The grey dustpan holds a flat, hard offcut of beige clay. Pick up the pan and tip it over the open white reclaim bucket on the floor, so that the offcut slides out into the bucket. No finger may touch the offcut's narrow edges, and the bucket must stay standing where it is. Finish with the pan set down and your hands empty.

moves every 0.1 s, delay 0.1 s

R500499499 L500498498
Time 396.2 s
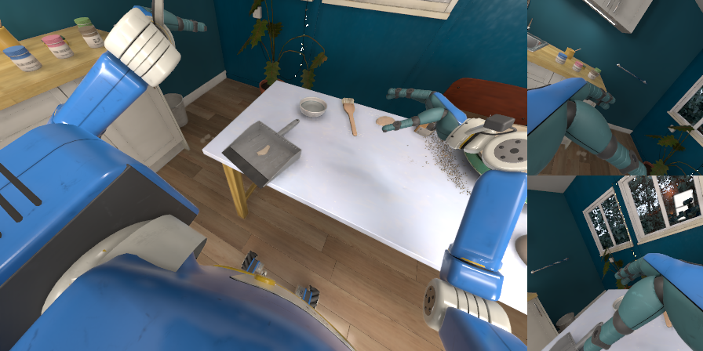C555 R579571345415534540534476591096t515488623i521606624m504606625e596613240 L450535374536522591592506462096t515512623i521394624m504394625e390574305

B501500503
B504498510
B509497521
R501499499 B514496532
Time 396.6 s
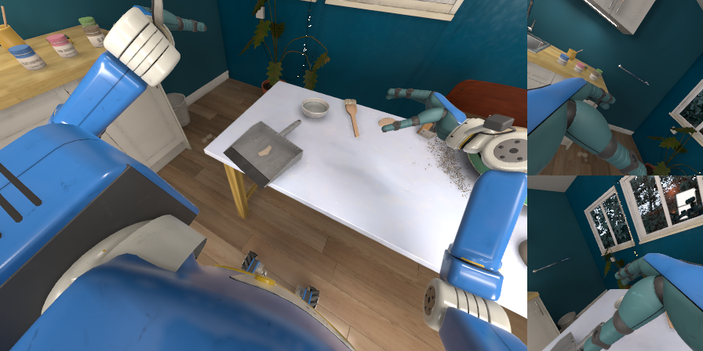C555 R579571345415534540534476591096t515488623i521606624m504606625e596613241 L450535374536522591592506462096t515512623i521394624m504394625e391574305

B518495540
B522493549
B525492558
L501499499 B527492564
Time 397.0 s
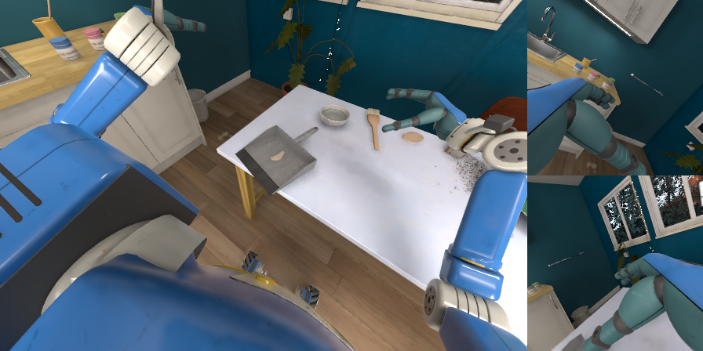C555 R579571345415534540534476591096t515488623i521606624m504606625e596613240 L450535374537522591592506461096t515512623i521394624m504394625e390574305

B530492570
B533491574
R500499500 B533491576
B534491579
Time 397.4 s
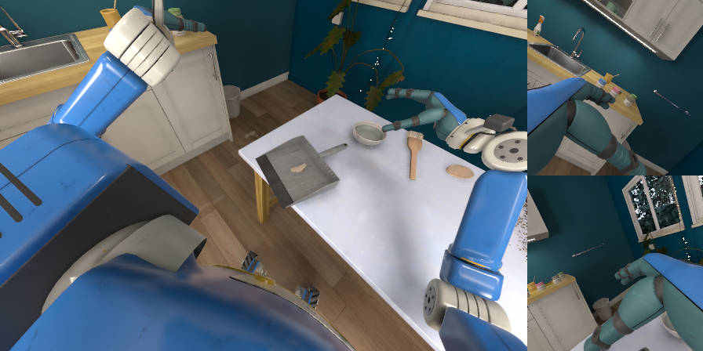C555 R579571345415534540534476591096t515488623i521606624m504606625e595613236 L450535374537522590592506461096t515512623i521394624m504394625e391574307

B534491578
B533491576
B532491574
B530491569
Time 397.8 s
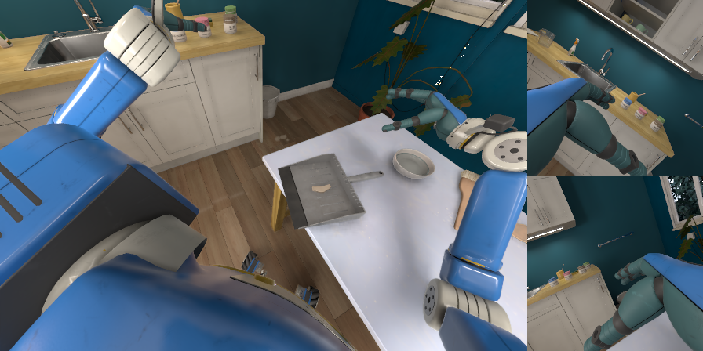C555 R579571345415534540533476591096t515488623i521606624m504606625e595613236 L450535374537522590592506461096t515512623i521394624m504394625e391574306

B528492564
B524493557
B521494549
B517495540
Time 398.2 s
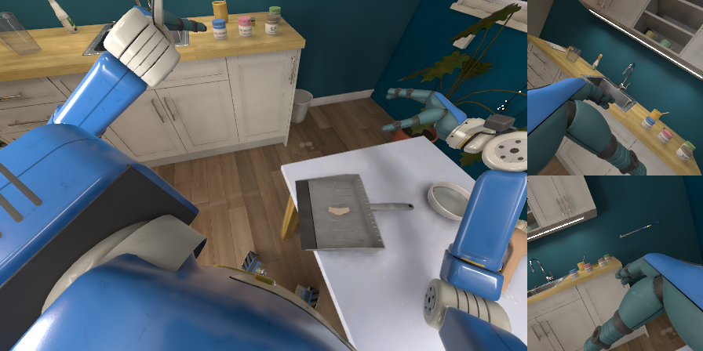C555 R579571345415534540533476591096t515488623i521606624m504606625e595613238 L450535374537522590592506461096t515512623i521394624m504394625e391574306

B513496530
B508497520
B504498510
hold
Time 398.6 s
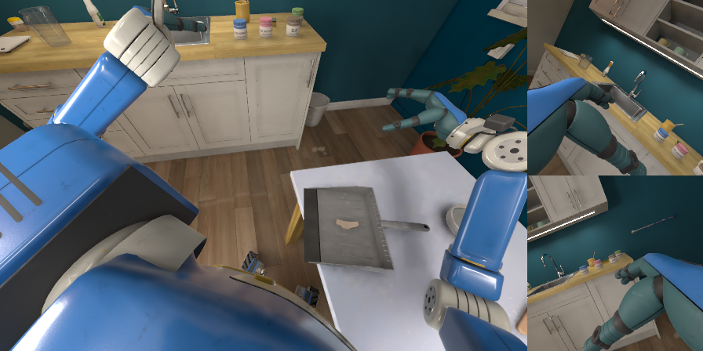C555 R579571345415534540534476591096t515488623i521606624m504606625e596613240 L450535374537522590592506461096t515512623i521394624m504394625e390574304

hold
hold
hold
R500497501502502499500 L499505501498499500500
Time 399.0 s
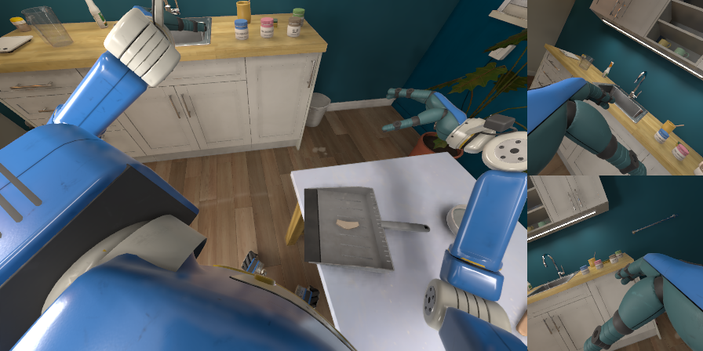C555 R579571345415534540534476591096t515488623i521606624m504606625e596613240 L450535374536522591592506462096t515512623i521394624m504394625e390574305

R501495502504503497500 L497514503496499500500
R501493504506506495500 L494525507493498499500
R500492507508508494500 L491534510490497499500e499511493
R500491509510509492500 L489542511488496499500e497512490
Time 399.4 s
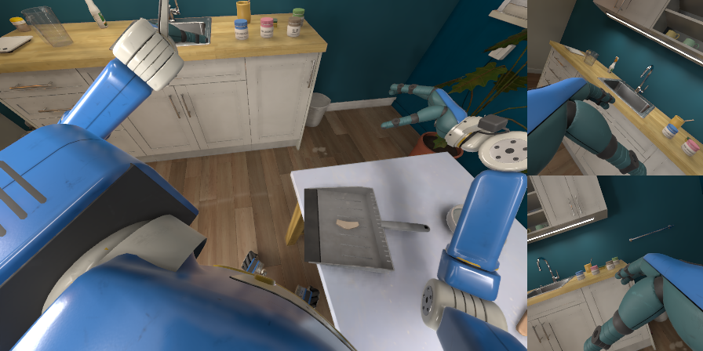C555 R580569348421536550539466586096t515488623i521606624m504606625e594614241 L447546378534530589593501464096t515512623i521394624m504394625e390578303

R501490509511510490500 L488546509487496499500e498513489
R501489509512510489500 L487548507486496499500e499514489
R501490508512510488500 L487548504486496500500e499513489
R501490508511509487500 L488550501487495500500e499513488
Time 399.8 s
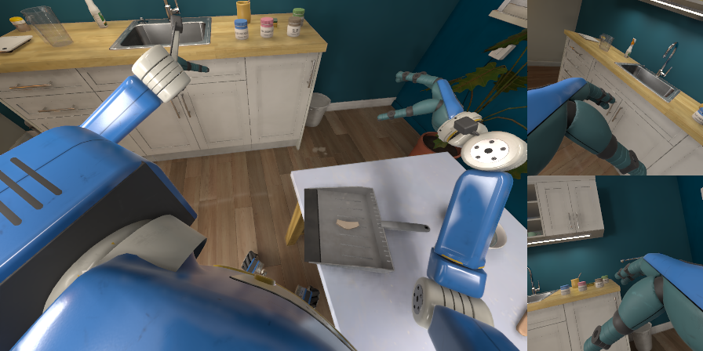C555 R580565353436538567543446572096t515488623i521606624m504606625e591615242 L442568381529547583595493470096t515512623i521394624m504394625e389584298

R501491508510508486500 L488549499487495500500e499513488
R501492507510507486500 L488548497487496499500e499512488
R502493506509507485500 L487548495487496499500e499512487
R502493505509506485500 L487548492487495500500e500512487
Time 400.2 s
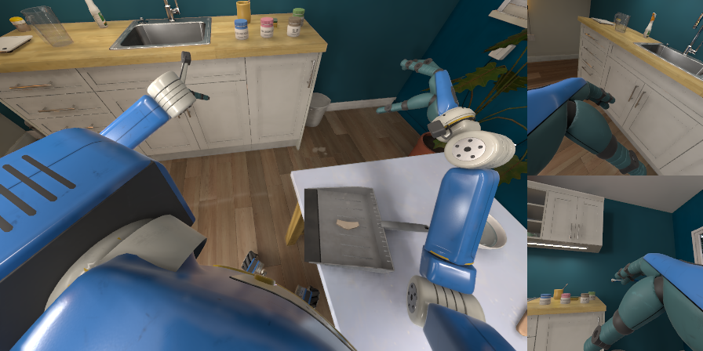C555 R582562358454539580536426557096t515488623i521606624m504606625e590615243 L435593380524564573597486480096t515512623i521394624m504394625e389589292

R502493504508505484500 L488547490488495500500e500511487
R502495503507504483500 L488547487488496500500e499510486
R502495502507503483500 L487547485487496500500e499510486
R503496500507502483500 L488546483488496500500e500510486
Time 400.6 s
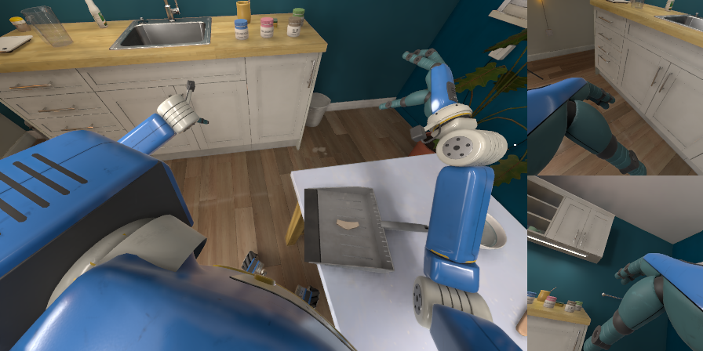C555 R583560360468540586518413546096t515488623i521606624m504606625e594613242 L430615374520576561598483489096t515512623i521394624m504394625e389594285

R503498499506501482500 L488545481488495500500e500510486
R503499497505500482500 L488545478488495500500e500509485
R503500496504498482500 L489543476488496500500e501508485
R503501494503497482500 L488543474488496501500e501508485
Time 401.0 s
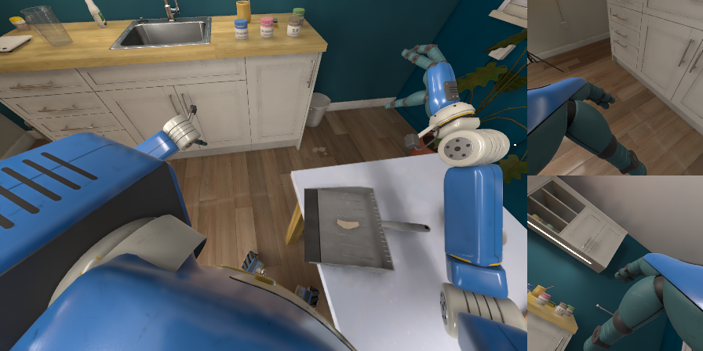C555 R584561359478540589493409540096t515488623i521606624m504606625e604607238 L425635364517586548598482498096t515512623i521394624m504394625e389598278

R503501493503496482500 L489540474488496501500e501508486
R503502493502495486500 L491532477490496500500e501506488
R502502494501496490500 L494523481493497500500e500504491
R498501495501496491500e530454489 L495519484495498500500
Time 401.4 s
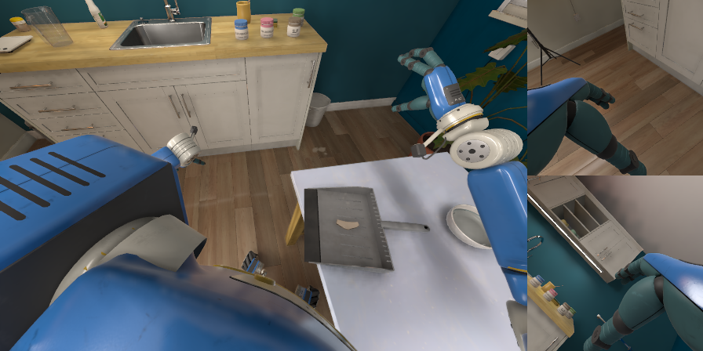C555 R585562357481542589473411536096t515488623i521606624m504606625e619593231 L421649355514592537598483506096t515512623i521394624m504394625e389600273

R498501495501496491500e537427489 L495518484494498500500
R504502493501496491500e534409488 L494520481493498500500
R508504490501496490500 L494523478493498500500
R504505488501493489500 L493525475492497501500
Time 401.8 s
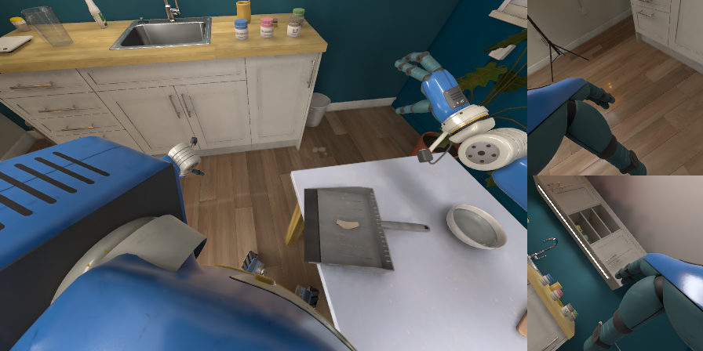C555 R587564354482542589458415532096t515488623i521606624m504606625e631562227 L418659346513595528598483510096t515512623i521394624m504394625e389602269

R503508487500491488500 L492528470491496501500
R503509486501489486500 L491532465489496500500
R504510484501488485500 L491533461489496500500e501504484
R504511482501487485500 L492532459489496501500e501503484
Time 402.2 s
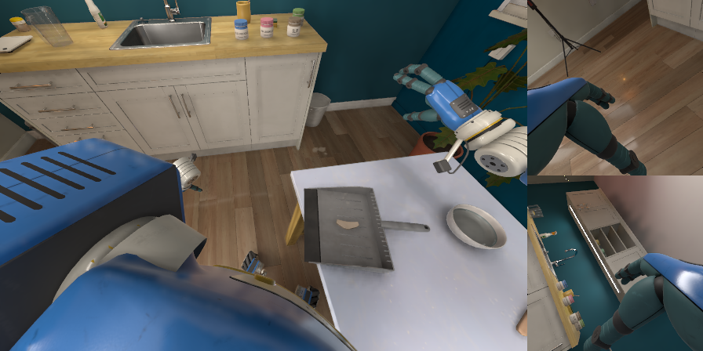C555 R588568348477544587437425521096t515488623i521606624m504606625e632545225 L415673331511598514597486519096t515512623i521394624m504394625e389604262

R504511482501487486500 L493530458489496501500e502503484
R504512482501486487500 L493528457489496500500
R504513481502485488500 L494526456489496500500
R504512480503485489500 L494525453488496500500
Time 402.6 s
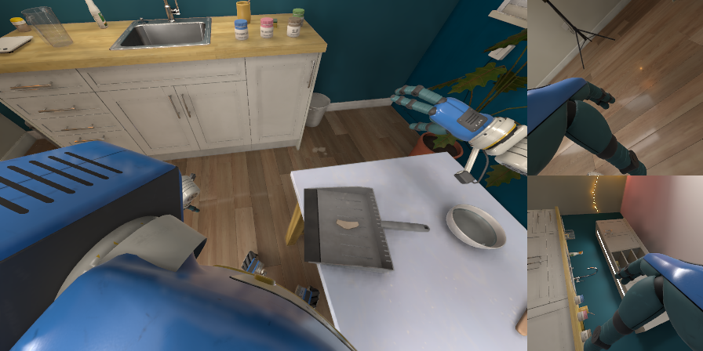C555 R590574340468547582421438504096t515488623i521606624m504606625e632539225 L412685312511599498596490526096t515512623i521394624m504394625e391606254

R504512480503485489500 L495523453489496501500
R504513480503485489500 L496522452489496501500e502501484
R504514480503484490500 L496521452489496500500
R504513480503484491500 L496519452489496500500
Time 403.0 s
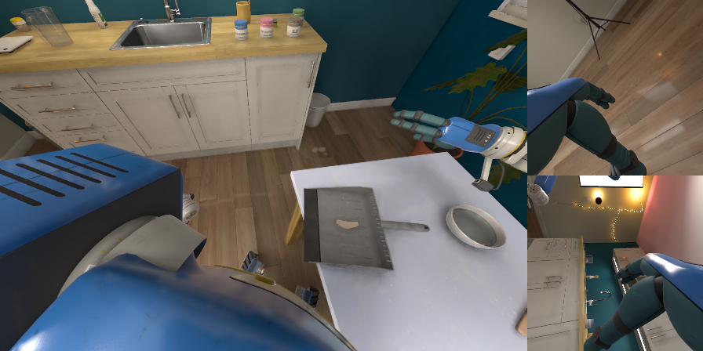C555 R591579333458548577415450485096t515488623i521606624m504606625e631538226 L411694293511598485594495532096t515512623i521394624m504394625e392606247

R503513479504484491500 L498516450489496501500
R503514478504484491500 L499514450489497501500
R504514478505483492500 L499513449489497500500e503499484
R504514479505483493500 L499511449489496500500e503498484
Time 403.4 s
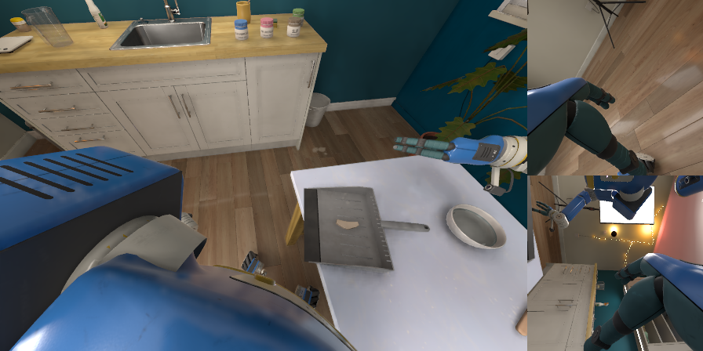C555 R593586323445549568416464459096t515488623i521606624m504606625e631539228 L410701269511594468592502538096t515512623i521394624m504394625e394607239

R503515479505483493500 L500510448489496500500e504499483
R503515479505483494500 L502508448489496500500e505499482
R503515478505483494500 L503506447489496500500e506499482
R503515478506483495500 L503504448490497501500e506498482
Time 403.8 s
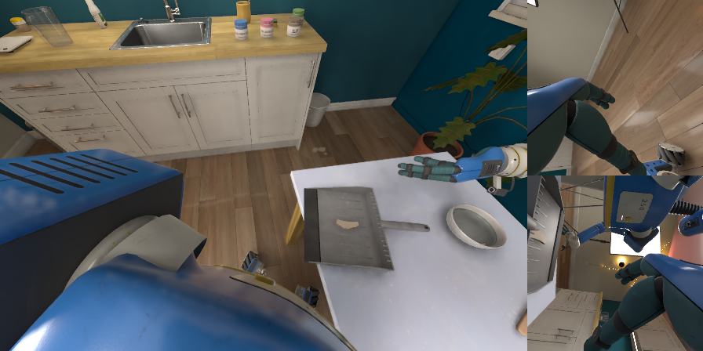C555 R594593314435550558425474439096t515488623i521606624m504606625e631541231 L411704249514588455590508543096t515512623i521394624m504394625e396606231

R503515478506483495500 L504503448490497500500e506498482
R503515478506482496500 L504501447489496500500e506497482
R503514478507482496500 L506499447489496500500
R503515478507483497500 L507497447489497500500
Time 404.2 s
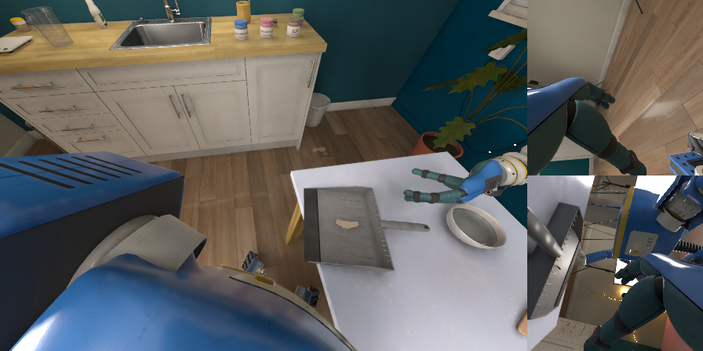C555 R595599305425549544443485419096t515488623i521606624m504606625e630544233 L414705226516580443588515545096t515512623i521394624m504394625e399605223

R502515478507483497500e499503506 L508495449490497500500
R502515478507483497500e498498507 L508494449490496500500
R502514480506484498500 L508493452490497500500
R501512483505486499500 L508493458492497500500
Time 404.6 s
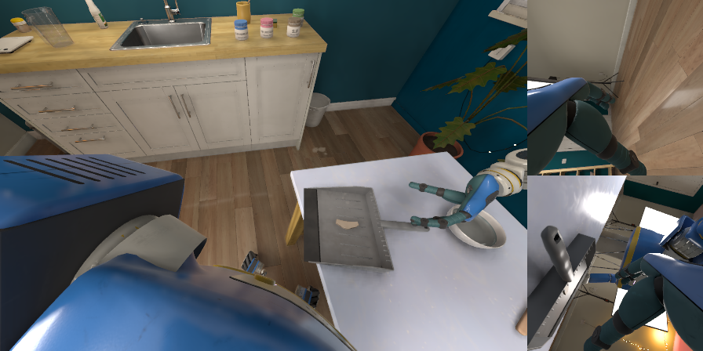C555 R596606295417548530464495407096t515488623i521606624m504606625e630544235 L418702204519571432586522547096t515512623i521394624m504394625e402603216

R501509487504490499500 L506493468494498500500
R501505491503493499500 L504495479496499500500
R500502495 L501498489497499500500
L500499496
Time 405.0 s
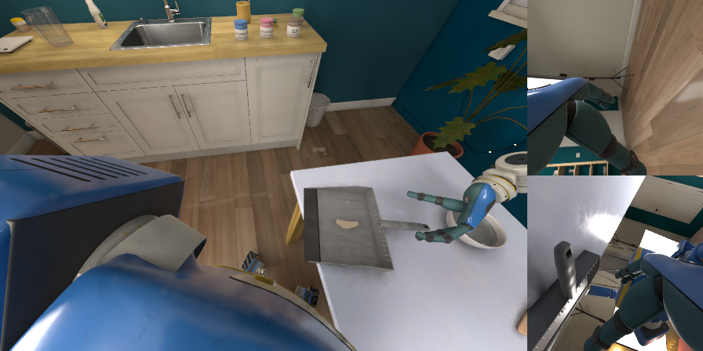C555 R596609291415547522475500403096t515488623i521606624m504606625e629545236 L420700194521566428585525547096t515512623i521394624m504394625e404602212

R499499500500500500500
hold
Rt500505501i500495501m500494500
R497501500500498500500t500512501i500488501m500488500
R495505500500495500500i500486501m500488500
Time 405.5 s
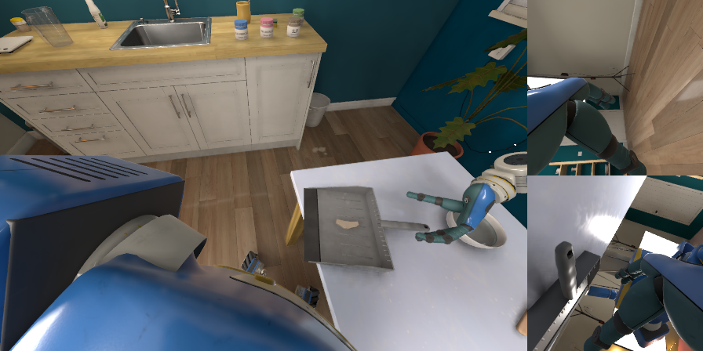C555 R596609291415547522475500403096t515491624i521602625m504603625e629546236 L420700194521566428584525547096t515512623i521394624m504394625e404602212

R493511501500492500500t500513500i500489500m500488500
R492518503500491500500t500512500i500489500m500488500
R491526502500493500500t500512500i500489500m500488500
R492530501501496500500t500504500i500498500m500499500
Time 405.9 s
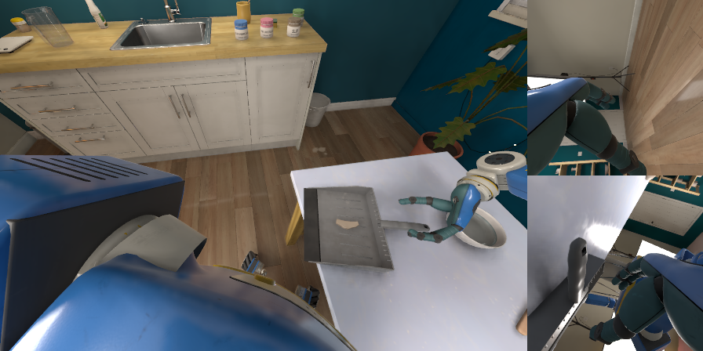C555 R593618291412547511487500401061t515509624i521584626m504585625e627551243 L420700194521566428584525547096t515512623i521394624m504394625e404602212

R494525500t500511500i500494500m500497500
R496519500t500502500i500498500e496509508
R497513500500500499500t500511499i500491499m500494499
R497509500t500502500i500498500m500499500
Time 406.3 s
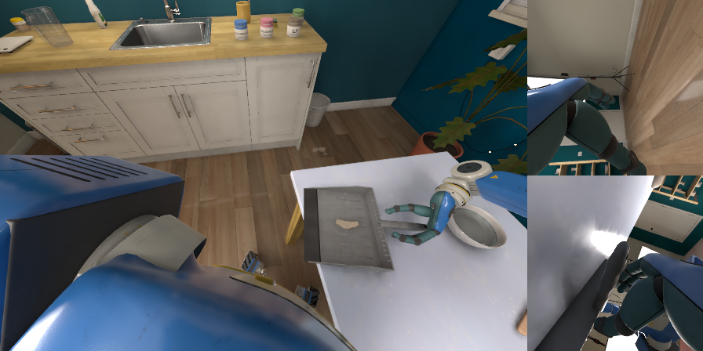C555 R592627292412546511488500401052t515515624i521580626m504583625e625556246 L420700194521566428584525547096t515512623i521394624m504394625e404602212

R498505499t500498500i500501500m500499500
hold
Rt500496500m500499500
Rt500504500i500495500m500495500
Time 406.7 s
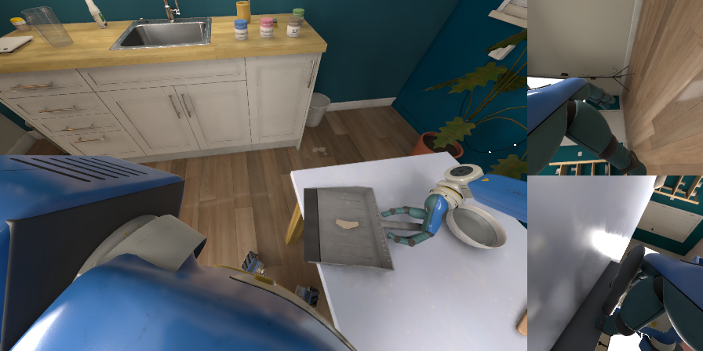C555 R591629291412547510488500401051t515515624i521579625m504581625e625557247 L420700194521566428584525547096t515512623i521394624m504394625e404602212

Ri500495500
Ri500495500m500495500
Rt500504500i500495500m500495500
Rt500504500i500495500m500495500
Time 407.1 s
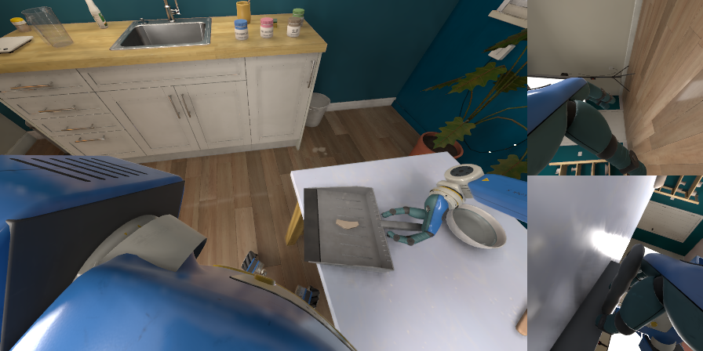C555 R591629292412547510488500401041t515519624i521574626m504576625e625557247 L420700194521566428584525547096t515512623i521394624m504394625e404602212

Ri500495500m500495500
Rt500504500i500494500m500495500
Rt500504500i500494500m500495500
Rt500504500i500494500m500495500
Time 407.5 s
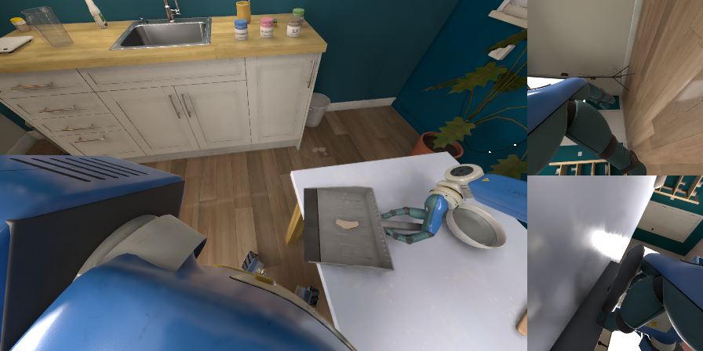C555 R591629292412547510488500401030t515523624i521567626m504569625e625557247 L420700194521566428584525547096t515512623i521394624m504394625e404602212

Rt500504500i500494500m500495500
Rt500504500i500499500m500495500
Rt500505500i500501500m500495500
Rt500502500m500495500
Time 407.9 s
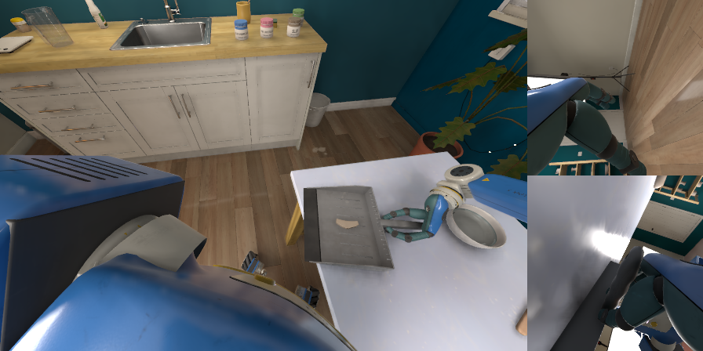C555 R591629292412547511488500401021t515528625i521564626m504563625e625557247 L420700194521566428584525547096t515512623i521394624m504394625e404602212

Ri500498500m500499500
Rt500510497i500492498m500497498
Rt501519494i499486496m500495497
Rt502524491i499485494m500493496
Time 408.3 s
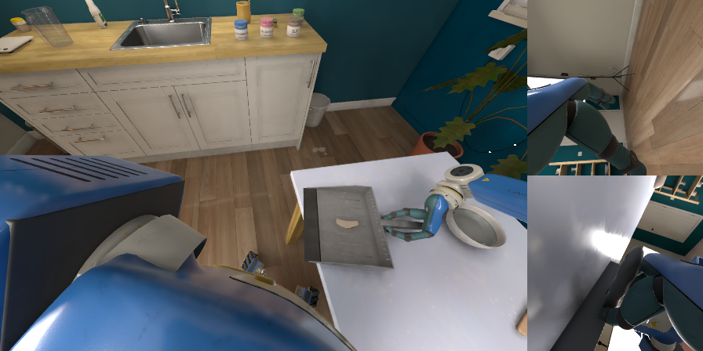C555 R591629291412547510488500401016t515530624i521561625m504562625e625557247 L420700194521566428584525547096t515512623i521394624m504394625e404602212

hold
Rt502522492i500485494m500492497
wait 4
R499497500
hold
hold
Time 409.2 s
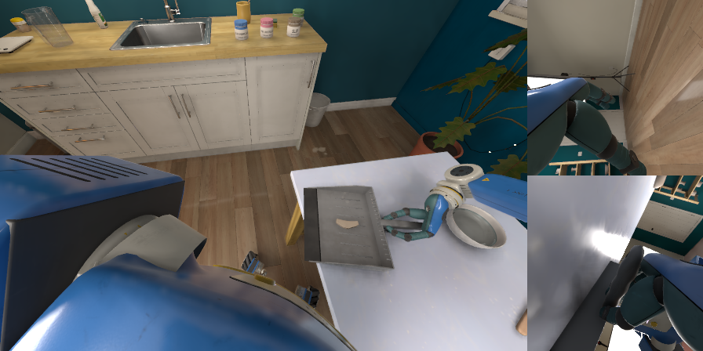C555 R591629292412547510488500401016t516530624i522561625m504562625e625557247 L420700194521566428584525547096t515512623i521394624m504394625e404602212

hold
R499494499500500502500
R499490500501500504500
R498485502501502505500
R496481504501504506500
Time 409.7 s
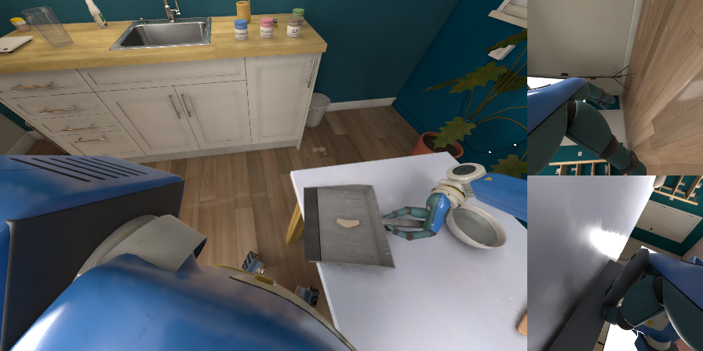C555 R590624292410542512486500401017t516530624i522561625m504562625e625557246 L420700194521566428584525547096t515512623i521394624m504394625e404602212

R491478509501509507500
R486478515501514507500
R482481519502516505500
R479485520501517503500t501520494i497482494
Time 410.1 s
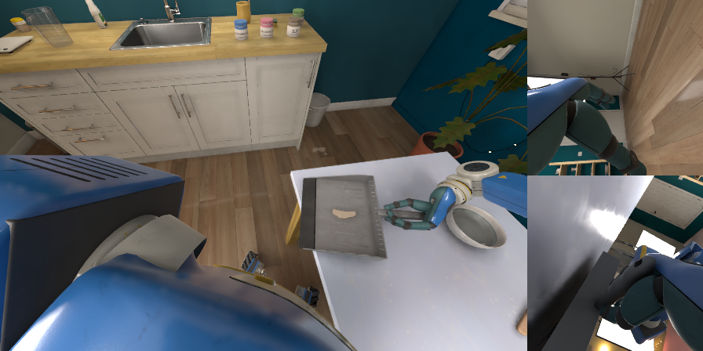C555 R585617299411535528470500405011t516532623i523563625m504554622e627555242 L420700194521566428584525547096t515512623i521394624m504394625e404602212

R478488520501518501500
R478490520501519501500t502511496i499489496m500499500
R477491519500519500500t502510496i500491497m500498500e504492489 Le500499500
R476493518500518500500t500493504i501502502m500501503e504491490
